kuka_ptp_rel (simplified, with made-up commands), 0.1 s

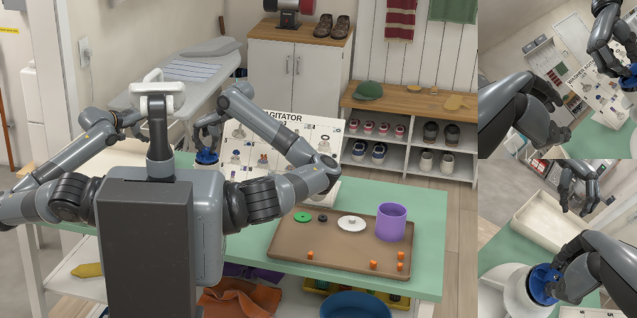R joints 63 49 -38 106 88 -77 -6, 569 -35 254, -1 1 -100, 34 94 1, 19, tips 17 26 124, 25 62 125, 6 62 124, -14 43 56. L joints 25 59 -14 126 57 -44 16, 604 143 286, 46 -36 -81, -64 50 -58, 36, tips 17 -20 123, 26 -73 124, 6 -73 124, -15 -73 121. Torso joints 611. Base. Camera -1220 -272 1161, 88 7 -46, 8 -100 1

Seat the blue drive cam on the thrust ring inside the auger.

R: PTP_REL {A1 -0.18, A2 -0.03, A3 -0.13, A4 0.10, A5 -0.20, A6 0.19, A7 -0.01}
R: GRIP(4.6)
L: PTP_REL {A1 -0.08, A2 0.04, A3 0.08, A4 0.10, A5 0.00, A6 0.00, A7 0.03}
